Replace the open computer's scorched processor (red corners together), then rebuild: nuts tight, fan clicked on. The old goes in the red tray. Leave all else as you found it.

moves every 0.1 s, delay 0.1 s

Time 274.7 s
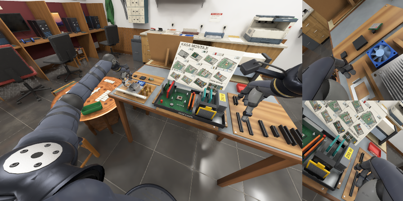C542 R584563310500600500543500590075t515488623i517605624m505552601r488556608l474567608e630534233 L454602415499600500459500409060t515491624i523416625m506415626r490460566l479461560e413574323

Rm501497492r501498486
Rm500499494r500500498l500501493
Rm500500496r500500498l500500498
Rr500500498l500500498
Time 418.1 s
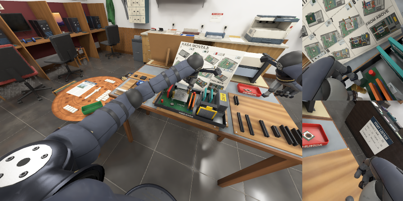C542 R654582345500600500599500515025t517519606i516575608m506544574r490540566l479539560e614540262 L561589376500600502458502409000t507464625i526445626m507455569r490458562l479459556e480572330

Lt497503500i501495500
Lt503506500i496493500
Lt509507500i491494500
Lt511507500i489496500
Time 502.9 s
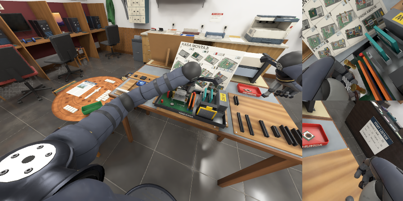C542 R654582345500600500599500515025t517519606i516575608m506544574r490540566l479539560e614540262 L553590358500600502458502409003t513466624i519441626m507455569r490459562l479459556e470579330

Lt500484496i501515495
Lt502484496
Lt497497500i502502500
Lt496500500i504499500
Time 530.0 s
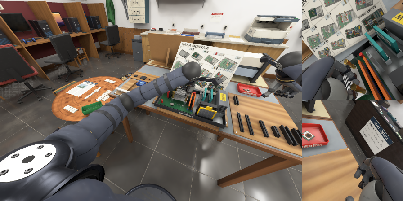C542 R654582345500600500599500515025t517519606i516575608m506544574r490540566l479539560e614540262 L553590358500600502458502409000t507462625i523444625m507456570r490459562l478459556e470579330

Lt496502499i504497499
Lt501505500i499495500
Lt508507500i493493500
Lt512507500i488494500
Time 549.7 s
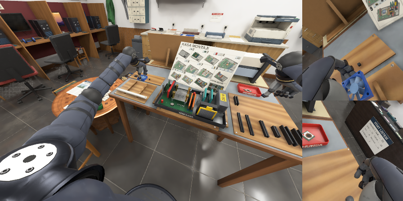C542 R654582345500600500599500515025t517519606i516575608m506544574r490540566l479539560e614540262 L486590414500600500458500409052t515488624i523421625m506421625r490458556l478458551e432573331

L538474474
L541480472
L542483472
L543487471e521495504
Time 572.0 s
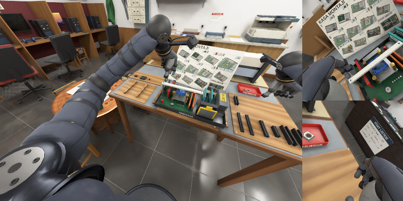C542 R654582345500600500599500515025t517519606i516575608m506544574r490540566l479539560e614540262 L523558358501600500452500412060t515491624i524416625m506416626r490460566l479461559e445557336

hold
hold
hold
hold
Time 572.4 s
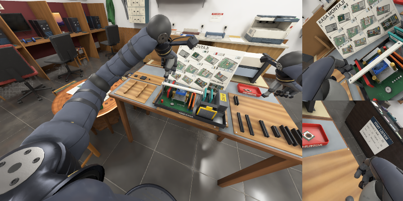C542 R654582345500600500599500515025t517519606i516575608m506544574r490540566l479539560e614540262 L523558358501600500452500412060t515491624i524416625m506416626r490460566l479461559e445557336

done
